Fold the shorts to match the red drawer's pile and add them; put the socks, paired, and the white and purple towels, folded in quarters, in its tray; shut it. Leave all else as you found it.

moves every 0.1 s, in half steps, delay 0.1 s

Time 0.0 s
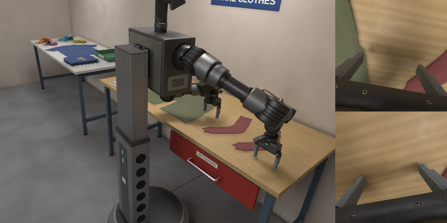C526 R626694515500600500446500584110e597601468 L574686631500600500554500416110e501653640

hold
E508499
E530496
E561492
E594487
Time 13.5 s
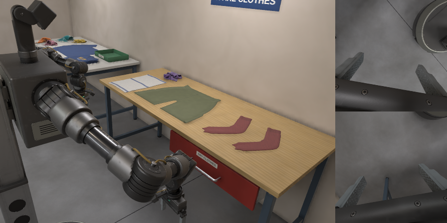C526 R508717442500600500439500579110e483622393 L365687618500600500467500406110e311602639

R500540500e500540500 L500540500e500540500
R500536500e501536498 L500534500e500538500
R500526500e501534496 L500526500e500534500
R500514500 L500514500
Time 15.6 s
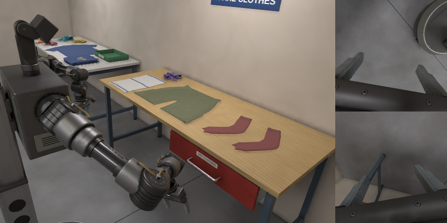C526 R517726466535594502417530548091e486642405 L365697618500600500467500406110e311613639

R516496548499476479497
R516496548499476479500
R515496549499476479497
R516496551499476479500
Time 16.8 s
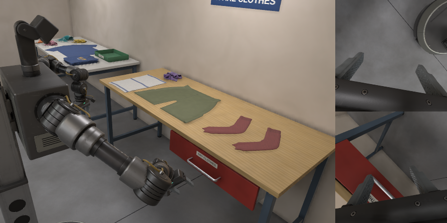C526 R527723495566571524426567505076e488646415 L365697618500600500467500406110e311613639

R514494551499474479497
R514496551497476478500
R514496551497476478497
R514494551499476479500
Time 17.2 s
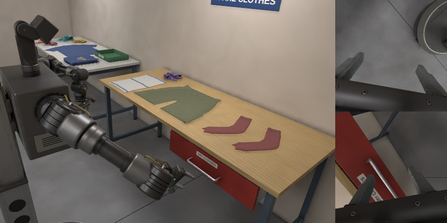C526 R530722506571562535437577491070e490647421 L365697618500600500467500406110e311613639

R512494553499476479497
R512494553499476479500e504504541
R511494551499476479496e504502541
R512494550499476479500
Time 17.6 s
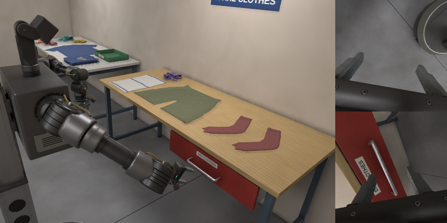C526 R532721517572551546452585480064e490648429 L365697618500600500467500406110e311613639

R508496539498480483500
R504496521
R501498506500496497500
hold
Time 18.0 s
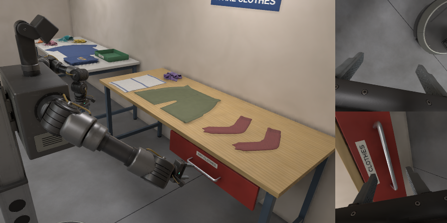C526 R534720525571544555465590473060e491649435 L365697618500600500467500406110e311613639

hold
R524516518500502500496
R546528538500502500492
R554532547
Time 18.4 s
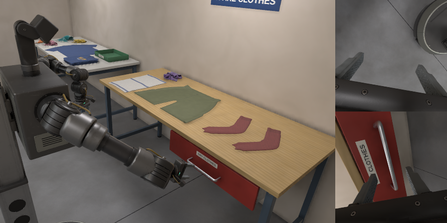C526 R536721526571543555466590473058e490650437 L365697618500600500467500406110e311613639

R551528542500500500496
R544524534
R538520529499500502496
R530516526
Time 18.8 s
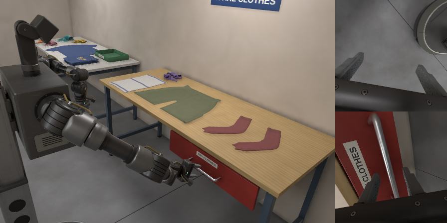C526 R547727535571543555466590473048e488655449 L365697618500600500467500406110e311613639

R524512521500500500496
R517510513
R511506509
hold
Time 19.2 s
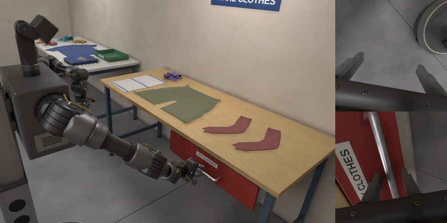C526 R552730539571543555466590473040e485657457 L365697618500600500467500406110e311613639

hold
hold
R500500500500500500460
hold
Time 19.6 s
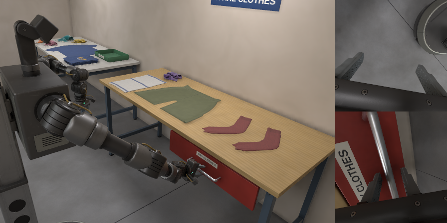C526 R553731540571543555466590473040e484658458 L365697618500600500467500406110e311613639

hold
hold
hold
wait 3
R492502494
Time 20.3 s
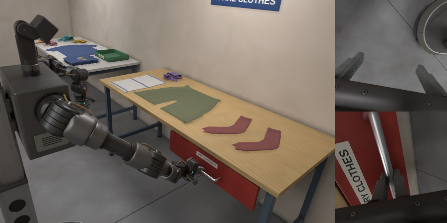C526 R553730540571543555466590473014e484657458 L365697618500600500467500406110e311613639

R485502486e509492485
R478502483
R475502480
R473502479
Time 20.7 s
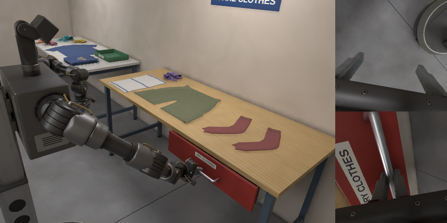C526 R550730538571543555466590473014e486656455 L365697618500600500467500406110e311613639

R470502477
R465502473
R459502468
R456502466
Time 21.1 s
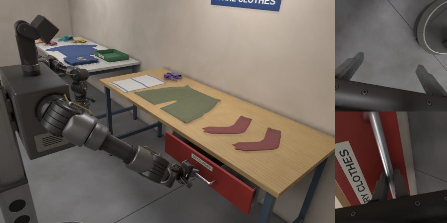C526 R544730533572543555466590473014e487656449 L365697618500600500467500406110e311613639

R453502463
R449502461
R447502461e501498463
R443502459e500498464
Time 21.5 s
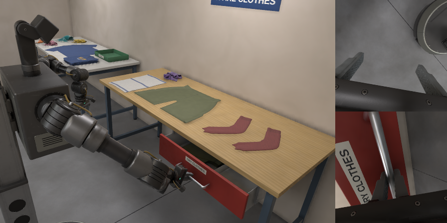C526 R535730525572543555466590473014e487656441 L365697618500600500467500406110e311613639

R443502459e497500465
R442502457e494504465
R442502457e493506467
R442502457e490508470
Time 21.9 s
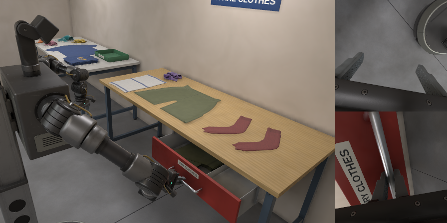C526 R524730516572543555467590473014e486656433 L365697618500600500467500406110e311613639

R442502460
R442502460
R444502461
R445502463
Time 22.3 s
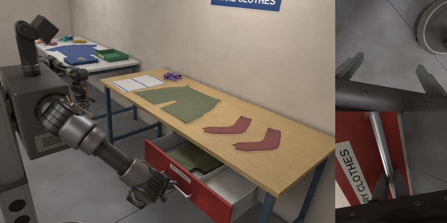C526 R513730508572543555467590473014e484658427 L365697618500600500467500406110e311613639

R447502464
R449502468
R454502472e476518472
R458502475e473518466
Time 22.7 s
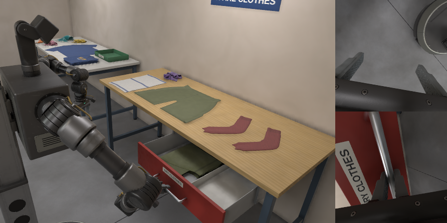C526 R503730499572543555467590473014e479662421 L365697618500600500467500406110e311613639

R462502478e471518465
R465502480e475516470
R469502484e478512476
R471502488e482510478
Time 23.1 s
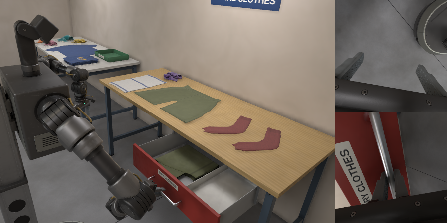C526 R497730495572543554467590473014e475665416 L365697618500600500467500406110e311613639

R475502490e483508482
hold
R487502500
hold
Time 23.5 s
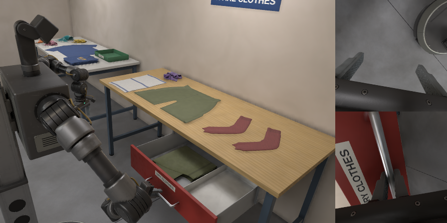C526 R495730493572543555467590473014e472666413 L365697618500600500467500406110e311613639

hold
R478502493e485508486
R465502483e472514471
R456502476e464516465
R457502477e465514467
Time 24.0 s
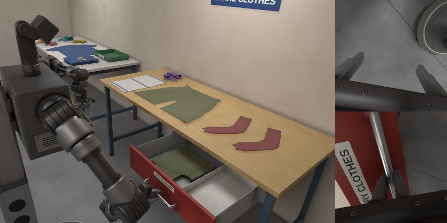C526 R492730491572543555467590473014e469668410 L365697618500600500467500406110e311613639

R462502481e465512467
R463502482e466510469
R465502483e470508474
R467502484e472506478
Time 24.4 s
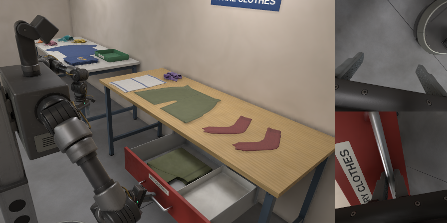C526 R486730486572543555467590473014e462670403 L365697618500600500467500406110e311613639

R467502487e475506480
R469502488e478506483
R470502490e478506483
R470502490e478504483
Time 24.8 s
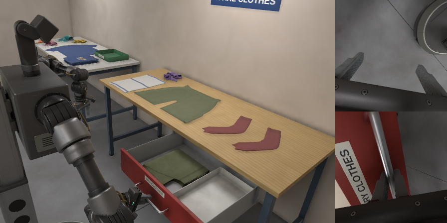C526 R482730483572543555467590473014e457671399 L365697618500600500467500406110e311613639

R472502491e478504483
R472502491e478504483
R472502491e479504484
R472502491e478502486
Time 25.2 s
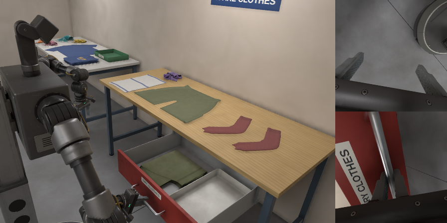C526 R478730480572543555467590473014e453672396 L365697618500600500467500406110e311613639

R473502492e478502486
R475502493e478502486
R475502493e478502486
R476502494e480502487
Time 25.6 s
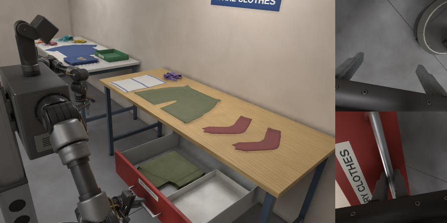C526 R474730477572543555467590473014e448672392 L365697618500600500467500406110e311613639

R478502496e480502487
R478502498e481502488
R478502498e482502491
R480502500e483502492
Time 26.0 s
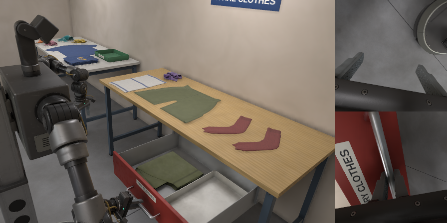C526 R472730475572543555467590473014e444672389 L365697618500600500467500406110e311613639

Re488502493
hold
hold
hold
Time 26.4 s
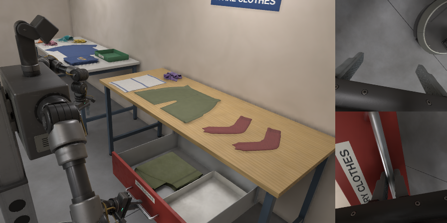C526 R471730474572543555467590473014e443672388 L365697618500600500467500406110e311613639

R488502506500498503528
hold
hold
hold
hold
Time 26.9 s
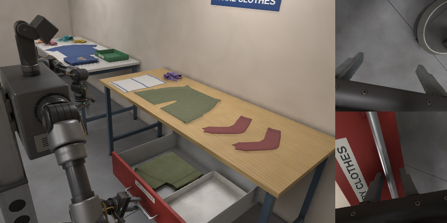C526 R470730475571543555466590473042e443672389 L365697618500600500467500406110e311613639

hold
R496496495
R484490488e479496481
R467480474500500500503e455490463
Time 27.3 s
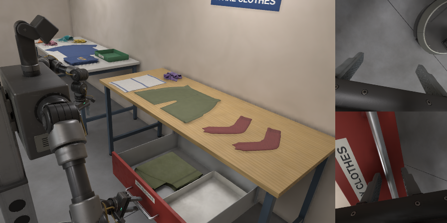C526 R470730475571544555466590473042e443672388 L365697618500600500467500406110e311613639

R448470460e432482447
R451470459e438480452
R474484478e467488474
hold
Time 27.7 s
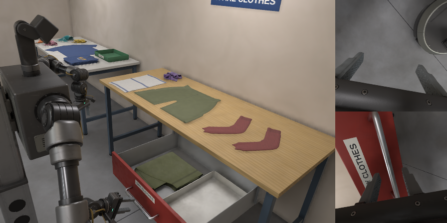C526 R461725468571544555465590473045e432669379 L365697618500600500467500406110e311613639

hold
hold
hold
hold
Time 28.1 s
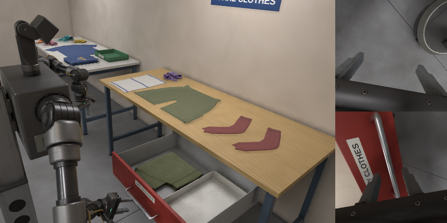C526 R460725468571544555466590473045e431668378 L365697618500600500467500406110e311613639

R500496500 L500496500
R500486500e499486502 L500486500e500486500
R500472500e499470502 L500472500e500470500
R500458500e499458502 L500458500e500458500
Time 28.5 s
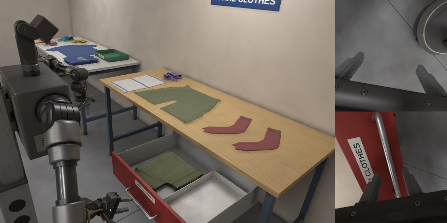C526 R460723468571544555466590473045e431667378 L365696618500600500467500406110e311612639

R500448500e501454498 L498448499e500452500
R500444500e501454496 L500444500e500450500
R500454500e501458498 L500454500e500458500
R500460500e500460500 L500460500e500460500
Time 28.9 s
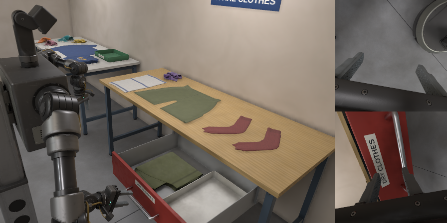C526 R460713468571544555466590473045e431658378 L365686618500600500467500406110e311602639

R500460500e499460502 L500462500e500460500
R500460500e499458502 L500460500e500458500
R500458500e500458500 L501456498e500458500
R500458500e500458500 L501456498e500458500
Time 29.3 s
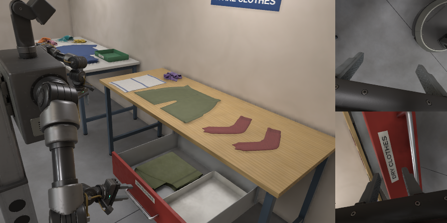C526 R460705468571544555466590473045e431650378 L365677618500600500467500406110e311594639

R500458500e500458500 L500458500e500458500
R500462500e499458502 L500464500e500460500
R500474500e499464504 L500474500e503466500
hold
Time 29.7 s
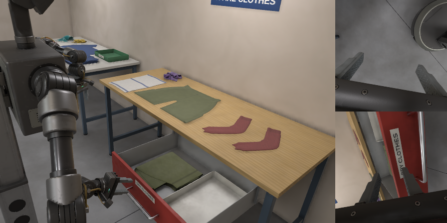C526 R460696468571544555466590473045e431641378 L365668618500600500467500406110e311585639

R500498500
hold
hold
hold
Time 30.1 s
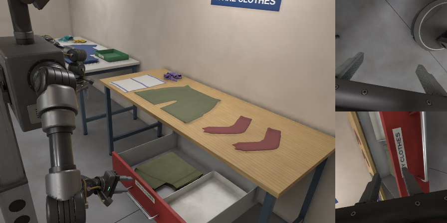C526 R460695468571544555466590473045e430638379 L365667618500600500467500406110e311583639

R518482503491494505505
R535464510483488509510
R543456513477486513500
R540458513477486513506
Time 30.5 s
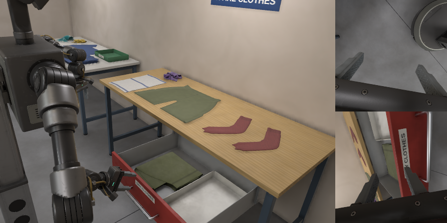C526 R465690469566551555463586464055e436635377 L364667618500600500467500406110e311583639

R534462511477486513500
R531466509477484513500
R527470508477484513500
R525472510479484514503
